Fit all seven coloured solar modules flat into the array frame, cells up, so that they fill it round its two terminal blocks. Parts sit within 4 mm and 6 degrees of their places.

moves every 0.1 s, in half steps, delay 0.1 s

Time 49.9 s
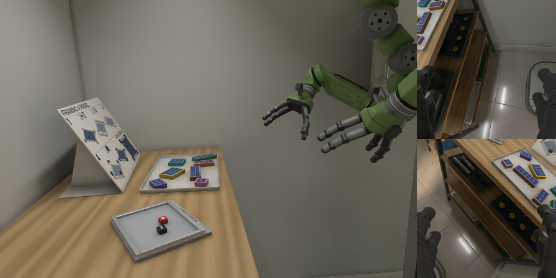C513 R563552511439564453425474561126t518426647i518574647m482574647r482426647e670543525 L586552435463571560593528524126t518574647i518426647m482426647r482574647e664540440

hold
R487502499501504496500t500506500i500494500m500494500r500506500
R469504496502510489500t500512500i500489500m500489500r500511500
R444506494503516484500t500511500i500489500m500489500r500511500
R424508492504522477500t500509499i500490499m500490499r500510499
R414510491503526473500t500506500i500489500m500489500r500511500
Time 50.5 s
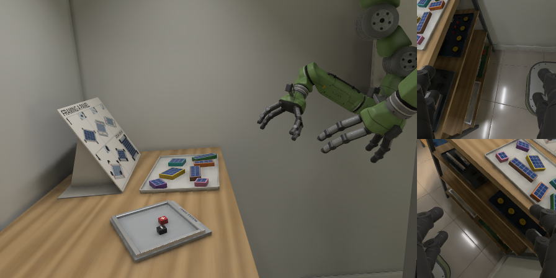C513 R555553511442570459429480567108t518438647i518562647m482562647r482438647e662544528 L586552435463571560593528524126t518574647i518426647m482426647r482574647e664540440

R414510491503526473500t500505500i500489500m500489500r500511500
R427508495501522477500t500505500i500488500m500488500r500512500
R445504496502518483500t500507500i500489500m500489500r500511500 L503498500
R467500498501512490500t500508500i500496500m500496500r500504500
Rt500508500i500495500m500495500r500505500
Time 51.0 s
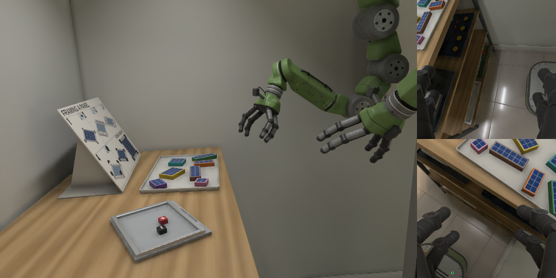C513 R535556509452583471441493580082t518448647i518546647m482546647r482454647e635542530 L585552435463571560593528524126t518574647i518426647m482426647r482574647e664540440

Rt500508500
Rt500499500i500494500m500494500r500506500
Rt500510499i500480497m500480497r500520497
R500500500t500502500i500499500m500499500r500501500
Ri500501500m500501500r500499500
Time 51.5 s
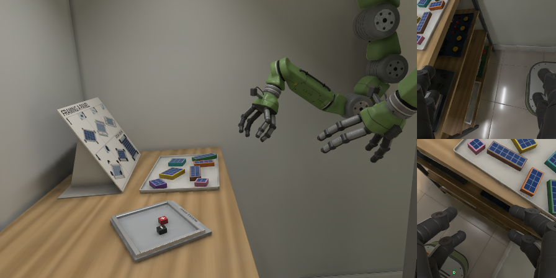C513 R535556509452583472442494581059t518458646i518533646m482533646r482467646e633541530 L586552435463571560593528524126t518574647i518426647m482426647r482574647e664540440

Rt500499500i500510501m500510501r500490501 Le498506499
Ri500505500m500505500r500495500
hold
hold
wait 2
B505503503
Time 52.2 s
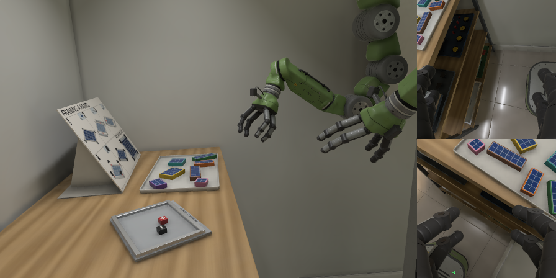C513 R535556509452583472441494581067t518458646i518541646m482541646r482459646e632542530 L586552435463571560593528524126t518574647i518426647m482426647r482574647e664541440

B514509508
B524517514
B533523519
B541528524
B547532527
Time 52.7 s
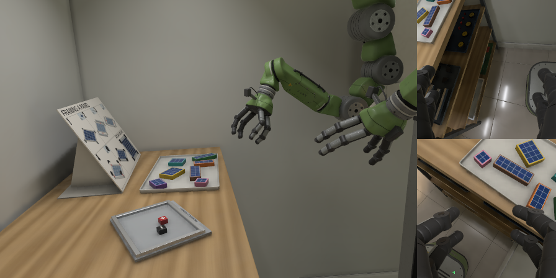C513 R526556498452582469439494579067t518458646i518541646m482541646r482459646e622542521 L580552426460571558592529527126t518574647i518426647m482426647r482574647e657541433

B551535530
B553537531
B553538532
B551536531
B548534529
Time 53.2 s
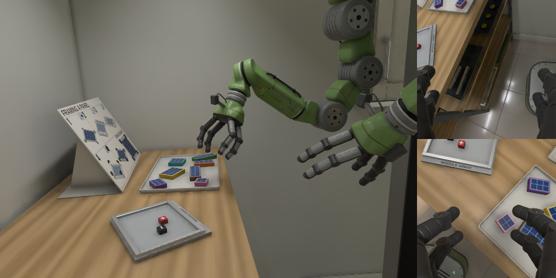C513 R499556459457583465430494571067t518458646i518541646m482541646r482459646e592542494 L560552394455571553588528537126t518574647i518426647m482426647r482574647e637541410

B543530525
B536525521
B528519517
B519513512
B509506506
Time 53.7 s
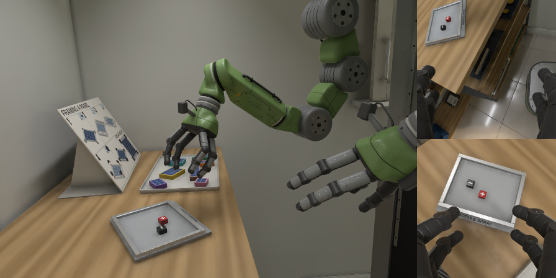C513 R481556426460583461424493565067t518458646i518541646m482541646r482459646e572542470 L548553366450571550585528545126t518574647i518426647m482426647r482574647e624541390

hold
hold
hold
hold
hold
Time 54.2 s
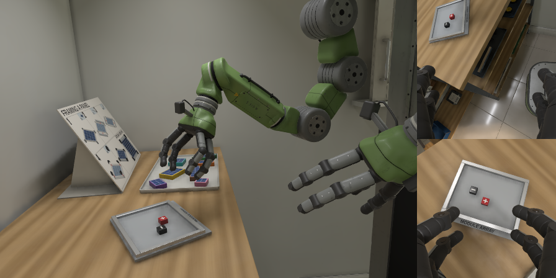C513 R481556424460583460423494564067t518458646i518541646m482541646r482459646e570542467 L548552365449571549584529546126t518574647i518426647m482426647r482574647e623541388

hold
hold
hold
hold
R499490523500506500500
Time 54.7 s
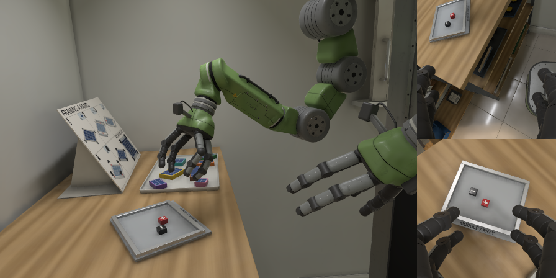C513 R480556423460583461423494564067t518458646i518541646m482541646r482459646e569542467 L548552364449571549584528546126t518574647i518426647m482426647r482574647e622541388

R492482546501514498500
R486484573500522497500
R483490595500528497500
R485494604500530497500
R484496606501532498500
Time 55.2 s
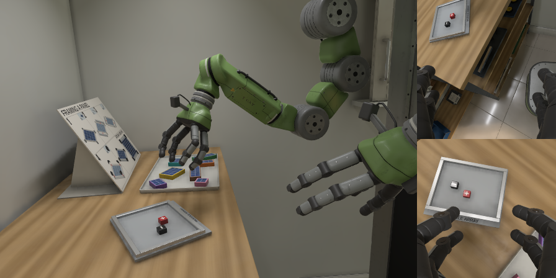C513 R476553441456584468436495576067t518458646i518541646m482541646r482459646e570540470 L548552364449571549584528546126t518574647i518426647m482426647r482574647e622541388

R483498607503532497500
R483498607501532496500e488498514
R483498605500532497500e484500512
R483500605500532497500e482498514
R483500605500532497500e481494515
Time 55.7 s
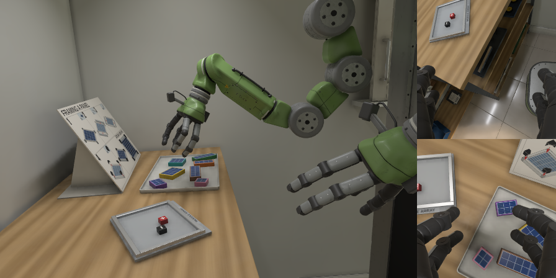C513 R472553467451585480458497591067t518458646i518541646m482541646r482459646e568539473 L548552364449571549584528546126t518574647i518426647m482426647r482574647e622541388

R484500606501532498500e477494517
R484500606501532498500e474494520
R484500606500532497500e472492523
R483502605500532497500e469490526
R483502605500532497500e469490529
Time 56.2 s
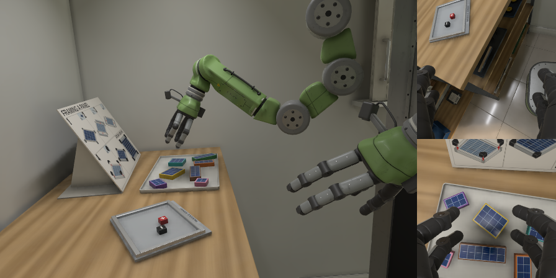C513 R467553496450586493486499599067t518458646i518541646m482541646r482459646e562538479 L548552364449571549584528546126t518574647i518426647m482426647r482574647e622541388

R484504603500532497500e469490529
R486508597501530498500e472492529
R491514574500522500500e480496523
R493518550500516500500e488502516 Le500500500
R497512524
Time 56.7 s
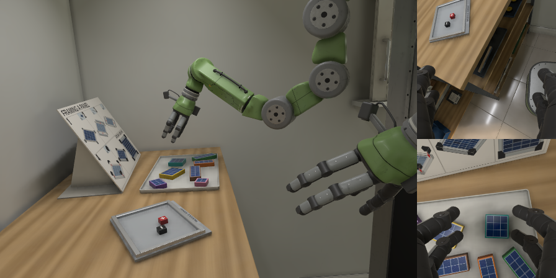C513 R462556522452587505512501599067t518458646i518541646m482541646r482459646e554535487 L548552364449571549584528546126t518574647i518426647m482426647r482574647e622541388

hold
hold
hold
hold
hold
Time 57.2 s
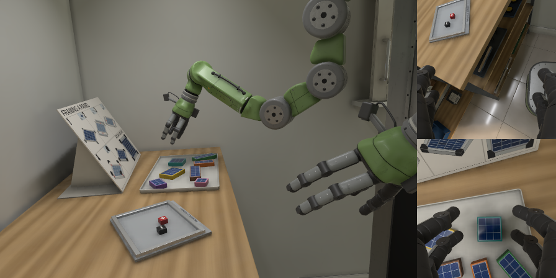C513 R462558526452588507516500599067t518458646i518541646m482541646r482459646e553535488 L548552364449571549584528546126t518574647i518426647m482426647r482574647e622541388

R504496498
hold
hold
hold
R502522501
R502546504
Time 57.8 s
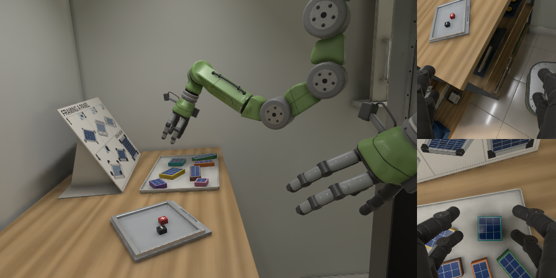C513 R462558526452587507516500599067t518458646i518541646m482541646r482459646e554536487 L548552364449571549584528546126t518574647i518426647m482426647r482574647e622541388

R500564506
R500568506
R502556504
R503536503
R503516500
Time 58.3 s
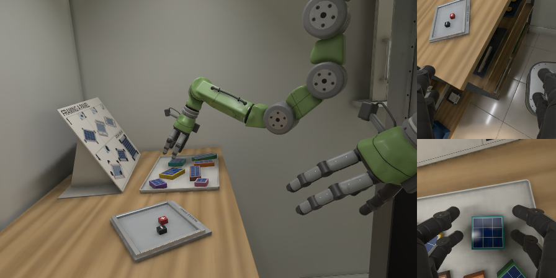C513 R461574527452588507515500599067t518458646i518541646m482541646r482459646e556540486 L548552364449571549584528546126t518574647i518426647m482426647r482574647e622541388

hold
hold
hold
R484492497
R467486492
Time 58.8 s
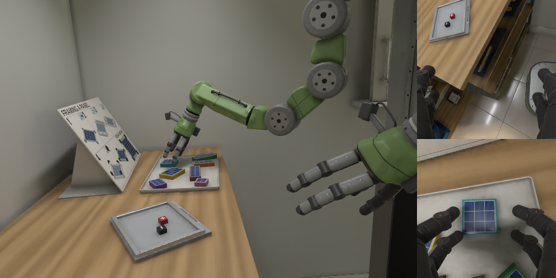C513 R462575527452587507516500599067t518458646i518541646m482541646r482459646e557540486 L548552364449571549584528546126t518574647i518426647m482426647r482574647e622541388

R467494489
R475504492
R488504495502498501500
hold
R504496498500500500500
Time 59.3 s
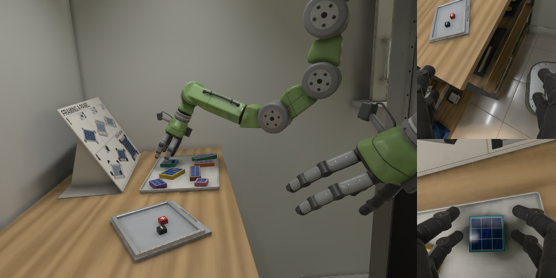C513 R454575525452588507515500599067t518458646i518541646m482541646r482459646e551538487 L547552364449571549584528546126t518574647i518426647m482426647r482574647e622541388

R503498500
hold
hold
R503510500
R503520500
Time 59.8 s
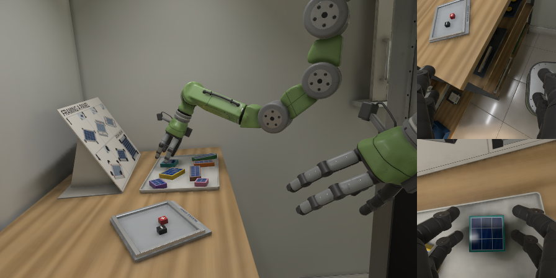C513 R454575525452588507515500599067t518458646i518541646m482541646r482459646e551538487 L548552364449571549584528546126t518574647i518426647m482426647r482574647e622541388

R503520500
R503512500
R501504498
R501500498
hold
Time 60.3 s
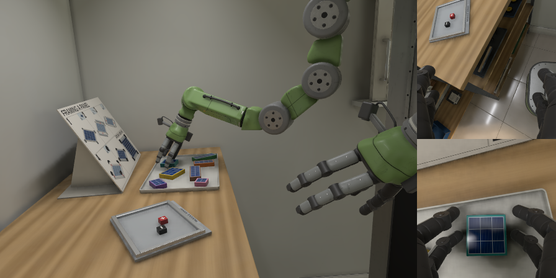C513 R454580525452588507515500599067t518458646i518541646m482541646r482459646e552539487 L548552364449571549584528546126t518574647i518426647m482426647r482574647e622541388

Rt500503500i500497500m500497500r500503500
Rt500505500i500495500m500495500r500505500
R503498500t500505500i500495500m500495500r500505500
Rt500505500i500495500m500495500r500505500
Rt500505500i500495500m500495500r500505500
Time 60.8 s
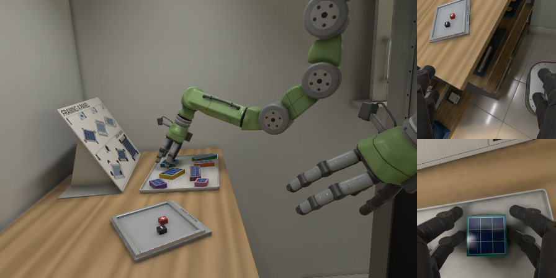C513 R454580525452588507515500599058t518463646i518537646m482537646r482463646e552539487 L548552364449571549584528546126t518574647i518426647m482426647r482574647e622541388

Rt500503500i500495500m500495500r500505500
Rt500510498i500485497m500485497r500515497
Rt500516496i500477494m500475494r500525494
Rt500512497i500482495m500477494r500522494
Rt500493502i500510502m500498500r500502500
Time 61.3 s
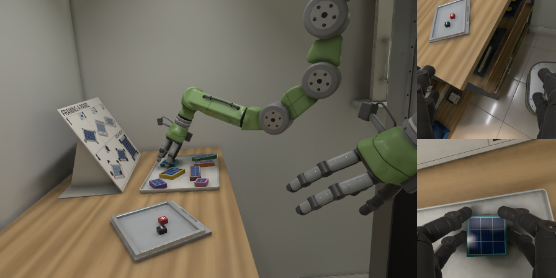C513 R454580525452588507515500599024t518478644i518518643m482533646r482467646e552539487 L548552364449571549584528546126t518574647i518426647m482426647r482574647e622541388

hold
Ri500516504
hold
Rm500496500r500504500
Rr500505500
R503496500m500495500
R503488500
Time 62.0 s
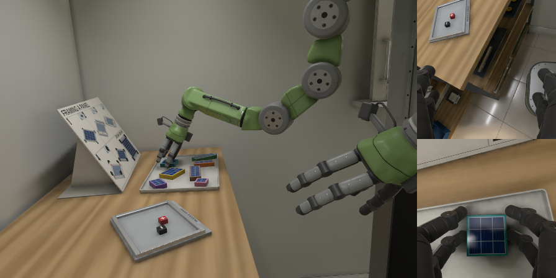C513 R454580525452588507515500599048t518468647i518532647m482535647r482466647e552539487 L548552364449571549584528546126t518574647i518426647m482426647r482574647e622541388

R503478497m500494499r500506499
R503468484502498501500
R503466466500496500500m500493499r500507499
R506472436500490500500
R506478409500486500500m500493499
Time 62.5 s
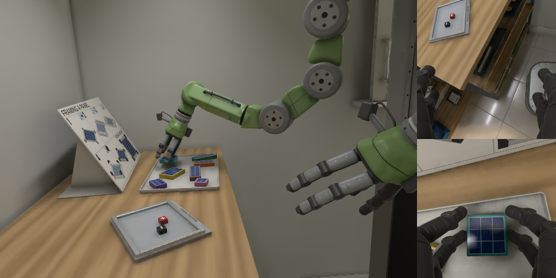C513 R454574522452587507514500599048t518468647i518532647m482534647r482466647e552538486 L548552364449571549584528546126t518574647i518426647m482426647r482574647e622541388

R507486395500484500500m500492499r500508499
R507490392500484500500
R507494389498482499500
R506494391498482499500m500491498r500509498
R509496390498482499500
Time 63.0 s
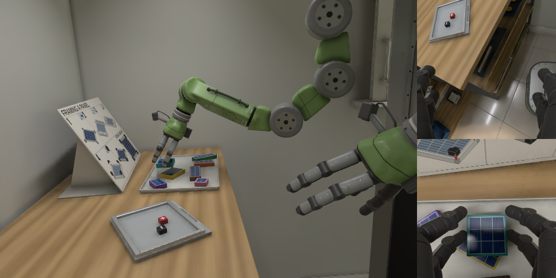C513 R456571494452587500499499600048t518468647i518532647m482534647r482466647e557540477 L548552364449571549584528546126t518574647i518426647m482426647r482574647e622541388

R509496390500484500500
R507498392500484500500m500490498r500510498
R506498391497482500500
R507498392497482500500
R509498390498482499500
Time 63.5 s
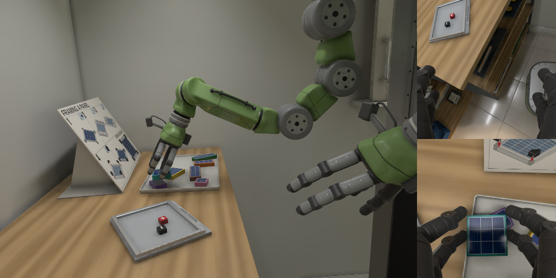C513 R457570464452588493484499599048t518468647i518532647m482534647r482466647e560540471 L548552364449571549584528546126t518574647i518426647m482426647r482574647e622541388

R509498390500482500500m500489498r500511498
R507498392500484500500
R506500391497484500500
R506500391497482500500m500488498r500512498
R507500392500482500500
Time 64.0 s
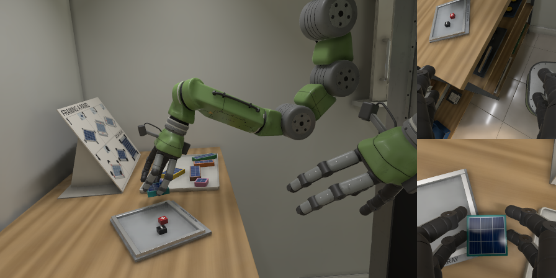C513 R459570434454588486469499595048t518468647i518532647m482534647r482466647e558539464 L548552364449571549584528546126t518574647i518426647m482426647r482574647e622541388

R509500390500482500500
R507502392498484499500m500487498r500513498
R507502395497484500500
R507502405499484502500m500487497
R508506419500486500500r500513497
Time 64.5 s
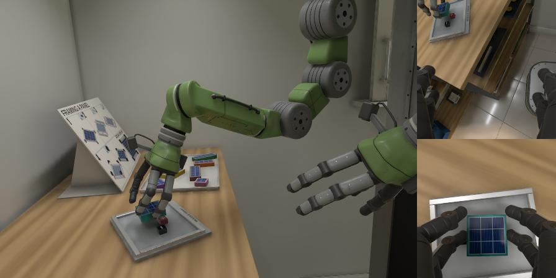C513 R460571404457588479454499589048t518468647i518532647m482534647r482466647e552535454 L548552364449571549584528546126t518574647i518426647m482426647r482574647e622541388

R506508442498490499500m500486497r500514497
R505512467
R501506487499498502500
Rm500486497
Rr500515497
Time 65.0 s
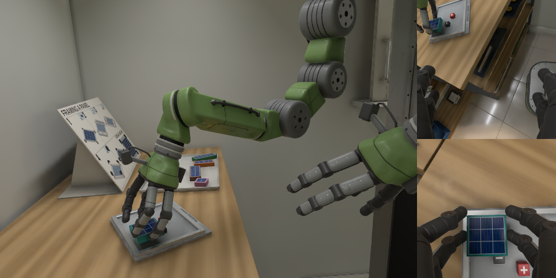C513 R461574390459588476448499585048t518468647i518532647m482533647r482466647e549533448 L548552364449571549584528546126t518574647i518426647m482426647r482574647e622541388

Rm500485497
hold
Rr500516497
R503500503
hold
R502498504m500484497r500516496
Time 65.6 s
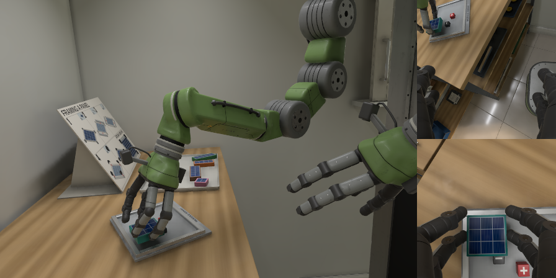C513 R462574390459588476448499585048t518468647i518532647m482533647r482466647e550534448 L548552364449571549584528546126t518574647i518426647m482426647r482574647e622541388

Rr500517496
hold
hold
R500500497m500483496
R497502495497500500500r500517496
hold
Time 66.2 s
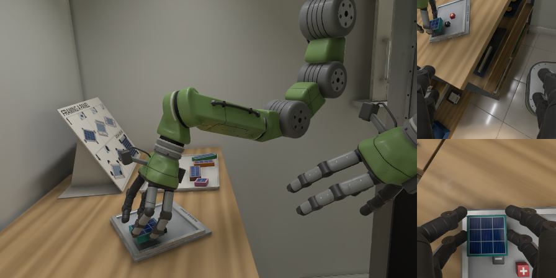C513 R461574390459588476448499585048t518468647i518532647m482534647r482467647e550534448 L548552364449571549584528546126t518574647i518426647m482426647r482574647e622541388

R500502500m500482496r500518496
R502506501
R503512503
R503510503
R503506503
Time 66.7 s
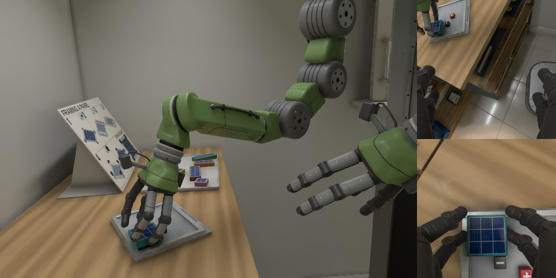C513 R461576390459588475447500585048t518468647i518532647m482533647r482467647e549534448 L548552364449571549584528546126t518574647i518426647m482426647r482574647e622541388

R502504501m500481496r500519496
R502506501t500497500i500503500m500484496r500516496
Rt500491500i500509500m500490498r500510498
R502502501t500489500i500511500m500495498r500505498
Rm500496499r500503499
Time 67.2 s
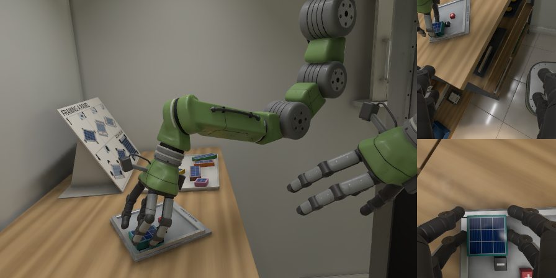C513 R461577390459588475448500585063t518460647i518539647m482534646r482467646e550534449 L548552364449571549584528546126t518574647i518426647m482426647r482574647e622541388

Rm500498499r500501499
Rm500499500r500499500
Rm500501500r500497500
Rm500502500r500496501
Rm500503500r500494501
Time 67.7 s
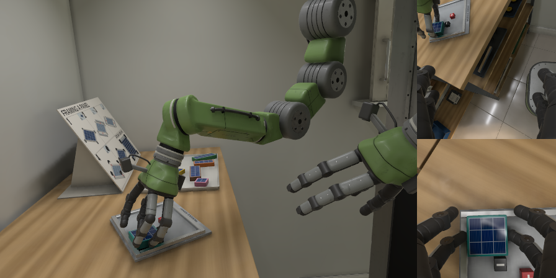C513 R461578390459588475448500585070t518457647i518543647m482536646r482465645e550534449 L548552364449571549584528546126t518574647i518426647m482426647r482574647e622541388

Rm500505500r500493501
Rm500506500r500492501
Rr500492501
Rr500492501
Rr500496500
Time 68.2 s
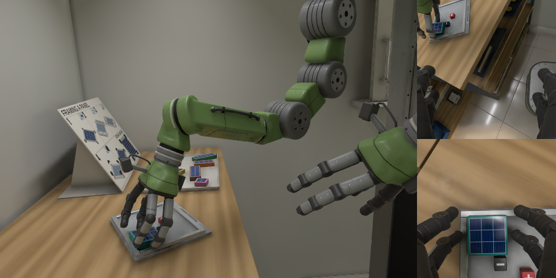C513 R461578390459588475448500585070t518457647i518543647m482542646r482458647e550534449 L548552364449571549584528546126t518574647i518426647m482426647r482574647e622541388

Rr500499500
Rr500501500
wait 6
Rt500502500i500498500m500497501r500502500
R502498504t500508500i500492500m500492501r500508500
Rt500511500i500489500m500490500r500512500
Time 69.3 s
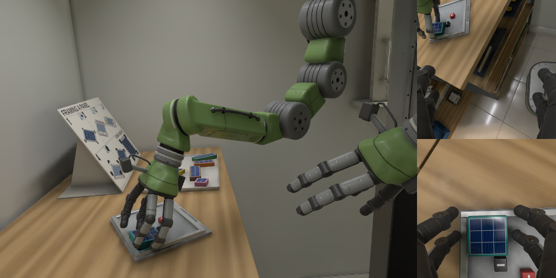C513 R461578390459588475448500585069t518458647i518542647m482541647r482457647e550535449 L548552364449571549584528546126t518574647i518426647m482426647r482574647e622541388

Rt500507499i500489499m500489499r500510499
Rt500515497i500477495m500477495r500524495
Rt500522493i500468489m500467488r500537488
Rt500516496i500477493m500472491r500533491
Rt500490503i500515505m500501501r500508500
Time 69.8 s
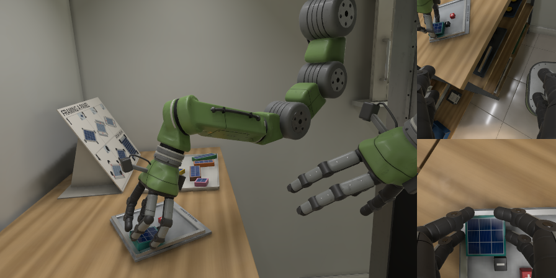C513 R461578390459588475447500585013t518482642i518511640m482531646r482461647e550535449 L548552364449571549584528546126t518574647i518426647m482426647r482574647e622541388

Ri500524508r500509499
Rm500502501r500511499
Rr500512499
R500498503501500498500m500499500r500513498
R497486503508500488500r500514498
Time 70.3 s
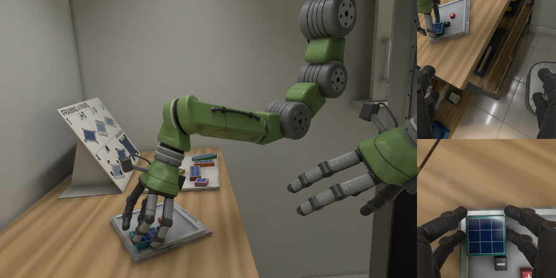C513 R461578390459588474447500585047t518468647i518531647m482534647r482462647e550535449 L548552364449571549584528546126t518574647i518426647m482426647r482574647e622541388

R496472502514500478500m500498500r500515498
R496474502510500482500
Rm500494499r500509498
R503496503
Rm500491499r500507498
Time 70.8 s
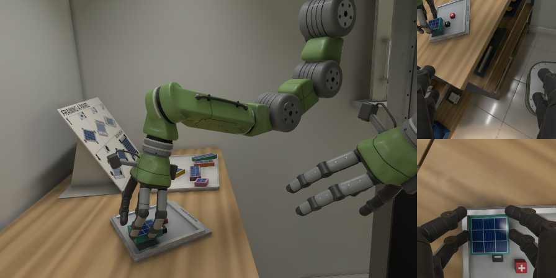C513 R460574390470593481448501585048t518468647i518532647m482538647r482470647e543528445 L547552364449571549584528546126t518574647i518426647m482426647r482574647e622541388

Rm500490499
Rm500489498r500506499
Rm500488498r500506499
Rm500488498r500506499
Rm500488498
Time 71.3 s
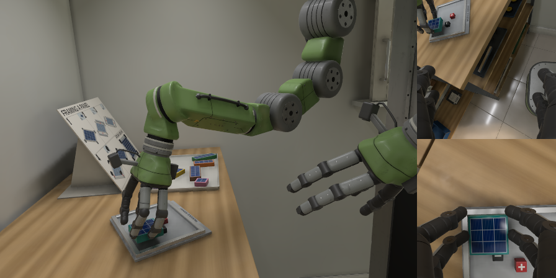C513 R461574390470593481448501585048t518468647i518532647m482536647r482468647e543528445 L548552364449571549584528546126t518574647i518426647m482426647r482574647e622541388

Rm500487498
hold
Rm500487498
hold
R503500500501500498500
R504500498501502496500m500487497r500510498
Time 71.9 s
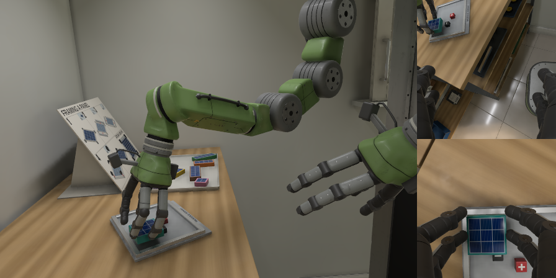C513 R461574390470594481448501585048t518468647i518532647m482533647r482466647e543528444 L548552364449571549584528546126t518574647i518426647m482426647r482574647e622541388

R504500495501502493500
R503500497r500511498
R503502500r500512498
R504508501
R502512501r500513498
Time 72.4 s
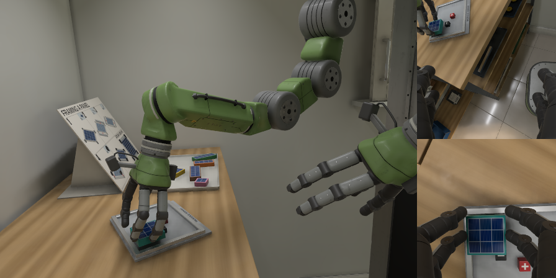C513 R461575389473595482449502586048t518468647i518532647m482532646r482465647e542527443 L548552364449571549584528546126t518574647i518426647m482426647r482574647e622541388

R502508501
R503504503r500514498
R503506503
R502506501t500496500i500505500m500492498r500510498
Rt500490500i500510500m500498499r500503499
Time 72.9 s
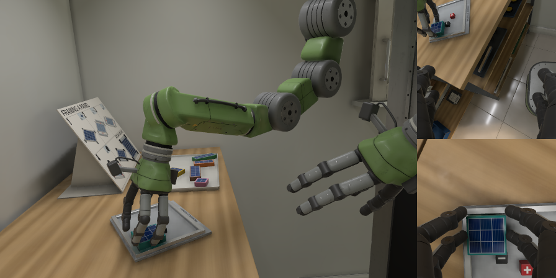C513 R461577389473594482449502586049t518467647i518532647m482534646r482466647e542528444 L548552364449571549584528546126t518574647i518426647m482426647r482574647e622541388

Rt500489500i500511500m500501500r500500499
Rm500502500r500497500
R500500500m500503500r500496500
Rm500504500r500494500
R502498501m500505500r500493500
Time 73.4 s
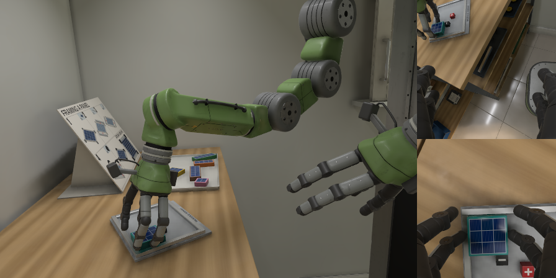C513 R461578389473595482448502586070t518457647i518543647m482537646r482463646e542528444 L548552364449571549584528546126t518574647i518426647m482426647r482574647e622541388

Rm500505500
Rm500504500r500496500
hold
hold
R502478501
R503458505500502500500t500498500i500503500m500503500r500497500
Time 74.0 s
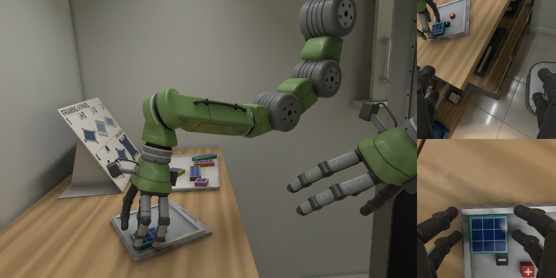C513 R461578389473595482448502586071t518456647i518543647m482543646r482457646e542528444 L548552364449571549584528546126t518574647i518426647m482426647r482574647e622541388

R502458528499508502500t500493500i500508500m500508500r500492500
R501472554499516502500t500493500
R501484581499522502500
R501490599499526504500
R500494606499530504500
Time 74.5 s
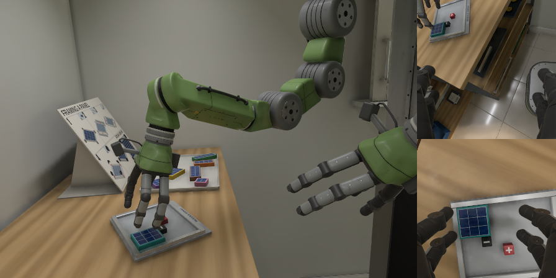C513 R461570400470594484458502591085t518450647i518550647m482550646r482450646e545528448 L548552364449571549584528546126t518574647i518426647m482426647r482574647e622541388

R501496605499530504500
R501498605502530504500
R501498605502530504500e526518534
R501498602502530504500e525516532
R502500603502528504500e525512530
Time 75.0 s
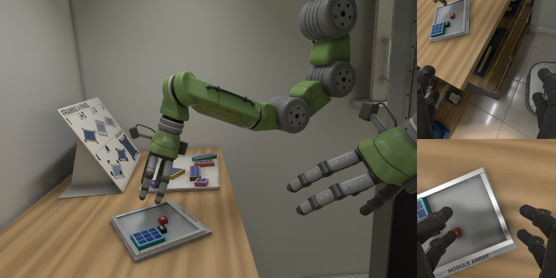C513 R461569429463592492484502599085t518449647i518551647m482551646r482449646e553533460 L548552364449571549584528546126t518574647i518426647m482426647r482574647e622541388

R502498603502528504500e522510527
R502500603502530504500e519510524
R501500605502530504500e517508523
R502502603502530504500e514506520
R502502603505530504500e511506521
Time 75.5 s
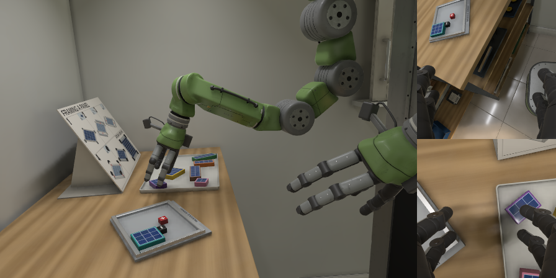C513 R461569457458591503511502599086t518449647i518551647m482551646r482449646e559536467 L548552364449571549584528546126t518574647i518426647m482426647r482574647e622542388

R502502603505530504500e507508517 Le500498500
R502504600503530505500
R502508600503528505500
R503512591503526503500
R503516575503522503500
